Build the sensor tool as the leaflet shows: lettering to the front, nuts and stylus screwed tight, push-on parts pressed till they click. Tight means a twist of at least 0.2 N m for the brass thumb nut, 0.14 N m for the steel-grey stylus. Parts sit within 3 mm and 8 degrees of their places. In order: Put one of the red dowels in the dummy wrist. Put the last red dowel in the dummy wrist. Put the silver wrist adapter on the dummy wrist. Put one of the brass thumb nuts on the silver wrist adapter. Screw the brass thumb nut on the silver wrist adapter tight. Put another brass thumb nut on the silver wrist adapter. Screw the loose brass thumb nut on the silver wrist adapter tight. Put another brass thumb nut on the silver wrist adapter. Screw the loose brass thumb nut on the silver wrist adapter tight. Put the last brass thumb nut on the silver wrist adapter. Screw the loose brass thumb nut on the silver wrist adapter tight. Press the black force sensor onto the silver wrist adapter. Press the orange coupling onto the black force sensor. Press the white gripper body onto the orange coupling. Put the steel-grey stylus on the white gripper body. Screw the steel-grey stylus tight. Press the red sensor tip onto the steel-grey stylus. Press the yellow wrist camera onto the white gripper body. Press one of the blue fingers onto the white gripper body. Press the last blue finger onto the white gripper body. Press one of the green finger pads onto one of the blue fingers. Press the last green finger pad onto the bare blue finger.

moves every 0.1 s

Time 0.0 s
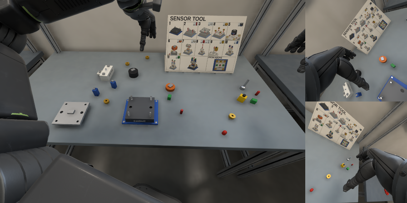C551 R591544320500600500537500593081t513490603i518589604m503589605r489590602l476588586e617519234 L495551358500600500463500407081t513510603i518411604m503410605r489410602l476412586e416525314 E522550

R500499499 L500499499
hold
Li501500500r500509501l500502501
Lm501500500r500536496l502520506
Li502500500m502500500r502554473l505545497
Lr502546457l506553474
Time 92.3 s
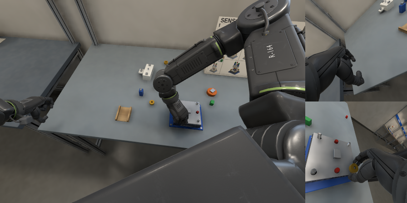C558 R528628309500600500574500433034t513516605i520562606m505563605r492534555l482533550e567539328 L398611305500600500499500400020t514483590i514438592m505464562r491466555l482468550e373543215 E477557

R502499500l501500501
hold
hold
R501500500500499500500
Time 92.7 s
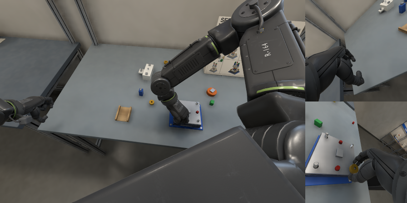C558 R528628309500600500581500441034t513516605i520562606m505563605r492534555l482533550e563538329 L398611305500600500499500400020t514483590i514438592m505464562r491466555l482468550e373543215 E477557

hold
hold
R501500499500501500500t500503500i500496500m500497500
R501500499500502500500t500505500i500494500m500495500
R501500499500503500500t500505500i500494500m500495500
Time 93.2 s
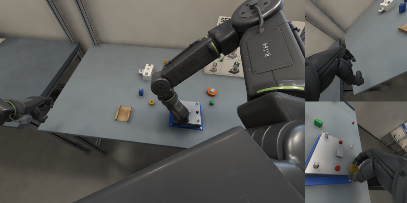C558 R528628309500600500581500441029t513518605i520559606m505560606r492534555l482533550e563538329 L398611305500600500499500400020t514483590i514438592m505464562r491466555l482468550e373543215 E477557

Rt500505500i500494500m500495500
R501500499500502500500t500504500i500494500m500494500
R501500499500504500500t500502500i500499500
R500500499500517500500t500507498i499495498m500497498l500500499e510501498
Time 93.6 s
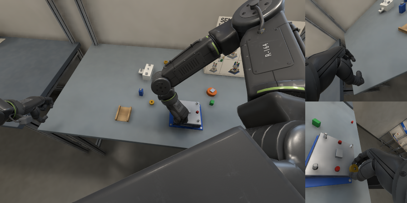C558 R528628309501600500579499438022t513521605i520555606m505556606r492534555l482533550e564538329 L398611306500600500499500400020t514483590i514438592m505464562r491466555l482468550e373543215 E477557

R500500500500533501500t501515495i499492497m500494496r500500498l500500498
R500500500501550501500t502521492i498489496m500491495e535504490
R501499499501560501500t502520493r500500497l500500498
R501499499500566500500t503519494i498488497m500490497l500500498e557516478
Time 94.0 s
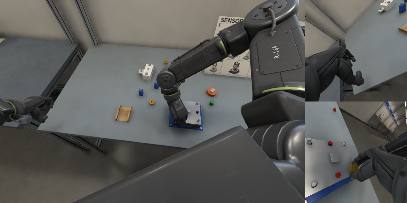C558 R528628309500600500553500415019t512524604i520555605m505556605r492534553l482533549e573539326 L398611305500600500499500400020t514483590i514438592m505464562r491466555l482468550e373543215 E477557

R500499499500568500500i498488496r500500498e566528470
R500499499500569501500r500500498l501500498e567532461
R501500500500569501500
R501499500500570501500t501520493r500500498l500500498
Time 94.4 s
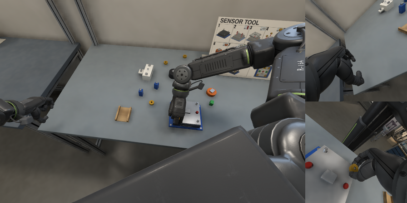C558 R528629309501600501482501402019t513523604i520555605m506555605r492534551l483533546e592548316 L398612305500600500499500400020t514483590i514438592m505464562r491466555l482468550e373543215 E477557

R501499500500569501500
R501499499500569501500r500500498l500500498
R501499500500568501500
R500499500500566501500
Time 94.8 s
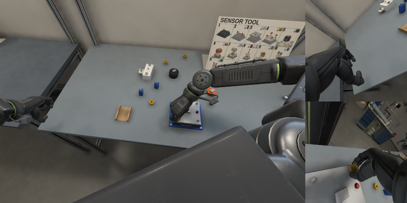C557 R528628309501600500415501448019t512524604i520555605m506555605r492534549l482533544e608551301 L398611306500600500499500400020t514483590i514438592m505464562r492466555l482468550e373543216 E477557

R500500500501561501500t503519494r499501499l500501499
R500499499501553501500
R500499499501543501500
R500499499501529502500
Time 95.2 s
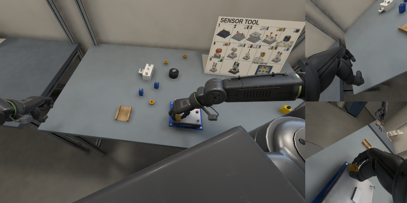C557 R528628310501600500400501507019t513524604i520555605m506555605r491534548l482534543e615552290 L398611306500600500499500400020t514483590i514438592m505464562r491466555l482468550e373543216 E477557

Rm499490496r500501499l500501499
hold
R500499500500502500500
hold
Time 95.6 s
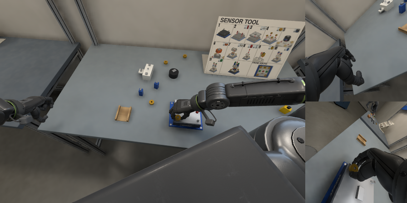C557 R528628309500600500402500521019t514523604i520555605m505555605r492535547l482535543e616552288 L398611306500600500499500400020t514483590i514438592m505464562r491466555l482468550e373543216 E477557

hold
R500499500500499500500t501515496i499491498m500493498r500501500
Rt500505499i500497499m500498499
Rt500499500i500501500m500501500r500499500
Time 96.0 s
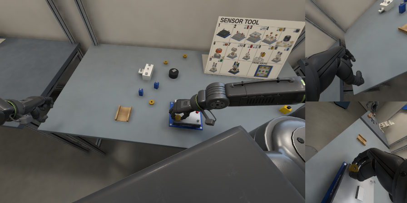C557 R528628310500600500402500520020t514523604i520555605m505555605r492536547l482535543e616552288 L398611306500600500499500400020t514483590i514438592m505464562r491466555l482468550e373543216 E477557

R500500499500497500500t500499500i500502500m500502500r500499500
R501500499500486500500t500499500i499502500m500502500
R501500499500473499500t500498500i500502500m500503500
R501500499500458499500t499495500i500505500m500505500r500500501l500500501
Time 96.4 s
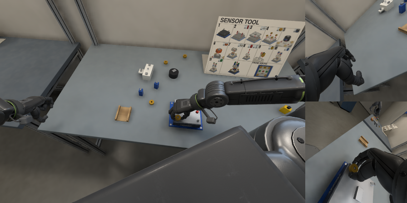C557 R528628310501600500400501509025t514521604i520558606m505558605r492535547l482535542e615552289 L398611306500600500499500400020t514483590i514438592m505464562r491466555l482468550e373543216 E477557

R500499499500447500500m500505500r500499503l500499503
R499499499499438501500t499497500r500501504l501497504
R498498499499433501500r500499505l500499503
R498498499499430501500m501500500
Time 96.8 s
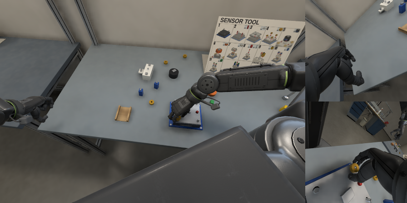C558 R529629310502600501409502459033t513517605i520562605m505562605r492535550l482533546e609552300 L398611306500600500499500400020t514483590i514438592m505464562r492466555l482468550e373543215 E477557

R499498499499429501500r500499503l500500501
R499499499499429500500l500500501e452499547
R500499499499429500500r500500502l500500501
R499499499499429499500r500500502l500500501e444490543
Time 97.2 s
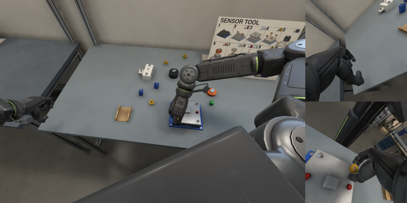C558 R528629309499600501471500404033t513516604i520562605m506562605r492534554l482533547e595552313 L398611306500600500499500400020t514483590i514438592m505464562r491466555l482468550e373543215 E477557

R500500499500429499500l500500501e438481541
R500500499500429499500l500500501e429466538
R501499500501430498500l501499502e426459532
R502499501501438498500e433462523
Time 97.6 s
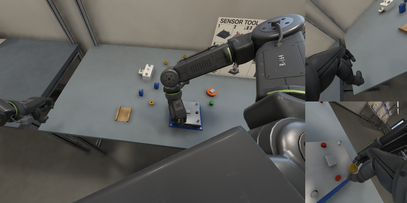C558 R528629309498600500546500411033t513516604i520562605m506562605r492534555l482533549e576545325 L398612305500600500499500400020t514483590i514438592m505464562r491466555l482468550e373543215 E477557

R503498501501450498500
R503499501500467498500l500500501
R502499500500482499500
R502500500
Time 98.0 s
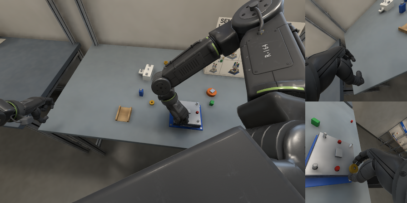C558 R528629309500600500579500439033t513516604i520562605m506562605r492534555l482532550e564539329 L398612305500600500499500400020t514483590i514438592m505464562r491466555l482468550e373543215 E477557

hold
hold
hold
R501500499501504500500t500503500i500496500m500497500
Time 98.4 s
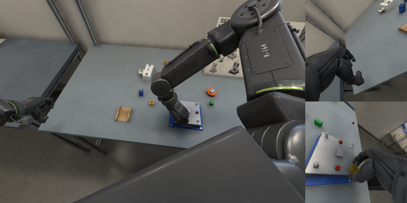C558 R528629309500600500581500441033t513517604i520562605m506562605r492534555l482533550e563539329 L398612305500600500499500400020t514483590i514438592m505464562r491466555l482468550e373543215 E477557

R501500499500508500500t500505500i500494500m500495500
R501500499500508500500m500495500
R501500499500506500500t500504500i500494500m500495500
Rt500504500i500494500m500494500
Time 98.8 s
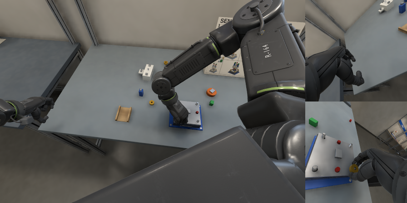C558 R528629309501600500576500435023t513521605i521556606m506557606r492534555l482533550e565539329 L398612305500600500499500400020t514483590i514438592m505464562r491466555l482468550e373543215 E477557

R500500499500505500500t499500500i499494500m500499500
R500500500500517500500t500504499i499497499m500497499e509500498
R500500500500533501500t501513497i498494498m499494497r500500498l500500498
R500500500501549501500t502521493i498491496m499490495l501500498
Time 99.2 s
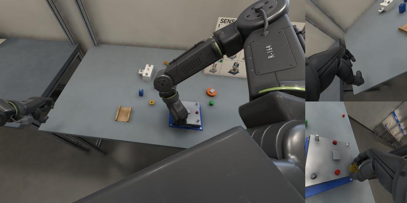C558 R528629309500600500561500421020t512523604i520555606m505556605r492534555l482533549e567540328 L398612306500600500499500400020t514483590i514438592m505464562r492466555l482468550e373543215 E477557

R500500499501559501500t502518494m499491496r500500497
R500500499500565500500i498490496l501501498e559519476
R500499499500567500500r500500498l501500498e565528468
R500499499500568501500t501517495i498489497m500491497r500500498e567532460 Le500502502
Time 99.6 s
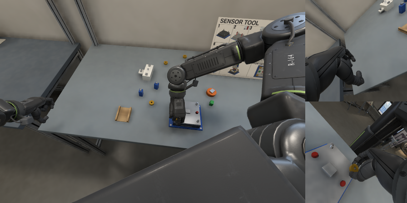C558 R528629309501600500496500400019t513523604i520555605m505555605r492534552l483533547e583544322 L398612305500600500499500400020t514483590i514438592m505464562r491466555l482468550e373543215 E477557

R501499499500568501500t501518494r500500498l500500498
R501499500500568501500t501519494r500500498l500500498
R500499500500568500500r500500498
R500499500500568500500
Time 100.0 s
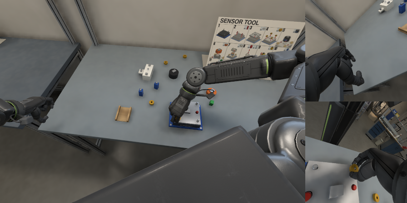C558 R528629309501600500437501422019t513523604i520554605m505555605r492534550l483533545e602551308 L398612306500600500499500400020t514483590i514438592m505464562r491466555l482468550e373543215 E477557

R500499500500567501500r500501498l500501498
R500499500501564501500
R500499500501559501500
R500499500501551501500
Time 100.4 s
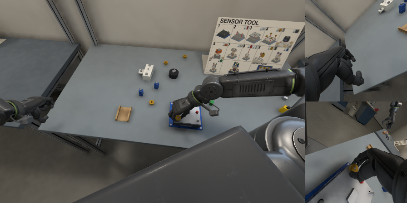C557 R528629310502600500401502489019t513524604i520555606m505555605r492534548l482534543e612552294 L398612306500600500499500400020t514483590i514438592m505464562r491466555l482468550e373543216 E477557

R500499500501542502500i498488496m500491496r499501499l500501500
R500499500501528502500
hold
hold
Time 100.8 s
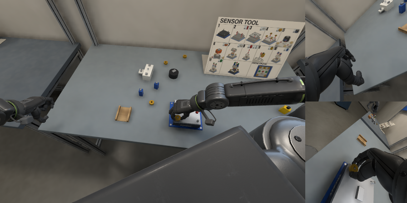C557 R528629310500600500402500519019t513523604i520555605m505555605r491535548l482535543e615552289 L398612306500600500499500400020t514483590i514438592m505464562r491466555l482468550e373543216 E477557

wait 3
Rt500514496i499491498m500494498r500501499
Rt500505499i500497499m500498499r500501500
R500500500500498500500t500499500i500501500m500501500r500499500
R500500499500496499500t500499500i499502500m500501500r500499500
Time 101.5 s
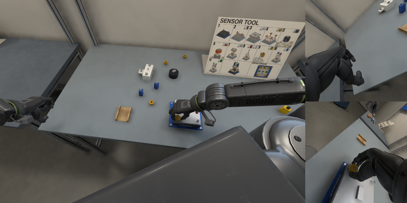C557 R528629310500600500402500521021t513522604i521555606m505556605r491536548l482535543e615552288 L398612306500600500499500400020t514483590i514438592m505464562r491466555l482468550e373543216 E477557

R501500499500486499500t500498500i499502500m500502500
R501500499500473499500t500498500i500502500m500503500
R501500499500458499500t500495500i500506500m500506500r500500501l500500501
R500500499500447500500t499496500i500506500m500506500l500499503
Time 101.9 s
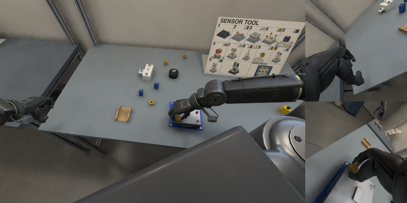C558 R529629310501600500400501498027t514519604i521559606m505559605r491535548l482535543e614552291 L398612306500600500499500400020t514483590i514438592m505464562r491466555l482468550e373543216 E477557

R499499499499439501500i499505499m500504500r500499505
R498498500499434501500i500501500m500501500r500499504l501498503
R498498499498431501500i500499500l501499503e462498549
R499498499499429500500m500499500r500500502
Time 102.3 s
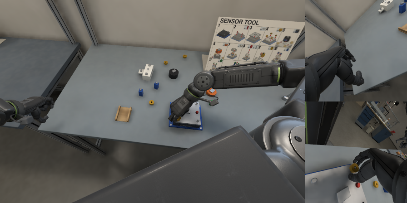C558 R528629310501600501423501436034t513517604i520563606m505563605r492534552l482533547e606553303 L398612306500600500499500400020t514483590i514438592m505464562r491466555l482468550e373543216 E477557

R499498499499429500500r500500502
R500499499499429499500l500500502e450498544
R500499499499429499500r500500502e445493542
R500500499500429499500e439482541
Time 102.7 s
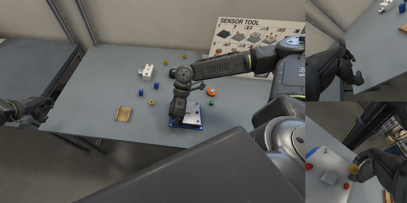C558 R528629309500600500479500402033t513516604i520562606m505562605r492534554l482533549e591552317 L398612306500600500499500400020t514483590i514438592m505464562r491466555l482468550e373543215 E477557

R500499500500429499500e433471537 Le500499501
R501499500501431499500e430464531
R501499501501439498500e435464523
R502499501501449498500e444469515
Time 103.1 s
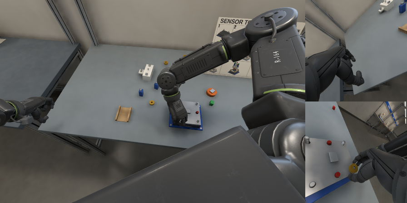C558 R528629309499600500559501419033t513516604i520562606m505562605r492534555l482533550e572543327 L398612305500600500499500400020t514483590i514438592m505464562r491466555l482468550e373543215 E477557

R502499501501466498500
hold
hold
R502500500500498500500
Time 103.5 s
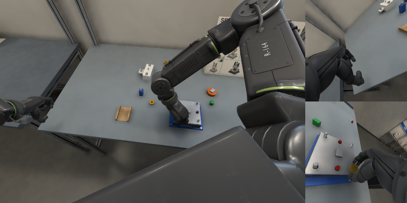C558 R528628309500600500580500439033t513516604i520562606m505562605r492534555l482533550e563537329 L398611306500600500499500400020t514483590i514438592m505464562r491466555l482468550e373543215 E477557

hold
hold
R501500499500503500500t500503500i500496500m500497500
R501500499500505500500t500505500i500494500m500495500
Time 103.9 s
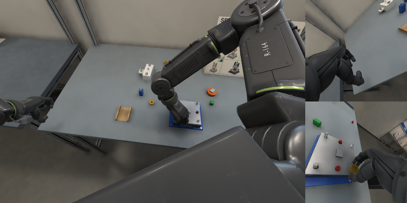C558 R528629309500600500579500439031t513517604i520560606m505561605r492534555l482533550e563537329 L398611305500600500499500400020t514483590i514438592m505464562r491466555l482468550e373543215 E477557

R501500499500505500500i500494500m500495500
R501500499500504500500t500504500i500494500m500495500
Rt500504500i500494500m500495500
R501499499500504500500t500504500i500498500m500499500
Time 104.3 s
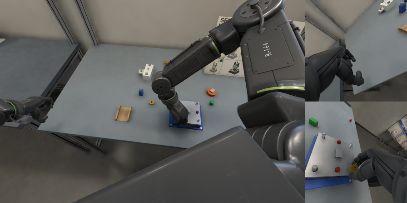C558 R528629309500600500576500435022t513521605i521555606m505556606r492534555l482533550e564538329 L398611306500600500499500400020t514483590i514438592m505464562r492466555l482468550e373543215 E477557

R501499499500517500500t500505499i499496499m500498499e509499498
R501500500500533500500t501513496i498493497m500494497r500500498l500500498
R501500499500549500500t502520493i498489496m500490496
R501500499501559501500t502517495i498490497m500492497r500500497l501500498e549514484
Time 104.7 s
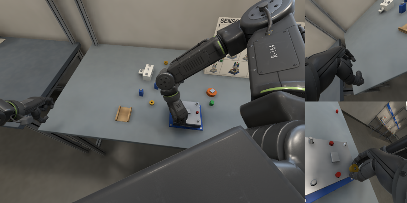C558 R529629309501600500549500413019t512523604i520554605m505555605r492534553l482533548e569539327 L398612305500600500499500400020t514483590i514438592m505464562r491466555l482468550e373543215 E477557

R500499499501565501500l501501498e561522476
R500499499500567501500t503517495i498490497m499492497r500500498e568532468
R501500499500568501500t503518494r500500498l500500498e567533459
R501500500500568500500t502519494r500500498l500500498
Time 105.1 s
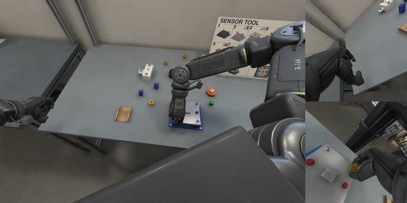C558 R528629309500600500480500402019t513523604i520554606m505555605r492534551l482533546e588547319 L398612305500600500499500400020t514483590i514438592m505464562r491466555l482468550e373543215 E477557

R501499500500568500500t502520493i498489496r500500498
R501499500500568500500r500500498l500500498
R501499500501568501500t502519494r500501498
R501500499501568501500
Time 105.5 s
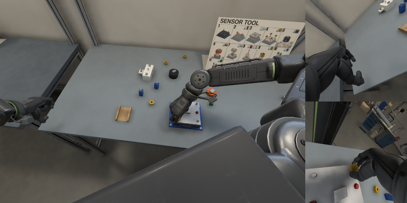C558 R528629309502600500425501434019t513524604i520555605m504556605r492534549l482533544e605551305 L398612306500600500499500400020t514483590i514438592m505464562r491466555l482468550e373543216 E477557

R500499499501565501500
R500499499500560502500
R500499500500551502500t502517494i498487496m501490496r500501499l500501499
R500499500501542502500
